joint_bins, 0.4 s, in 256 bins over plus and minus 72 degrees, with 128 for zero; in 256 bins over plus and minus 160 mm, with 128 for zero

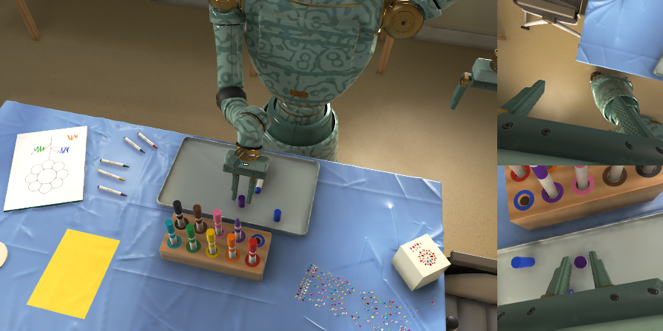R joints 37 -6 -25 104 35 -125 67, 573 -86 45, 50 -1 -86, -1 -100 0, 30. L joints 26 135 -13 116 159 -91 37, 363 440 304, 0 0 -100, 0 -100 0, 110. Torso joints 228. Base. Camera 1195 73 1046, -58 -13 -80, -23 97 1

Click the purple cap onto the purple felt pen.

127 131 126 127 128 132 129 70 128 128 128 128 128 128 128 255 128 128 128 128
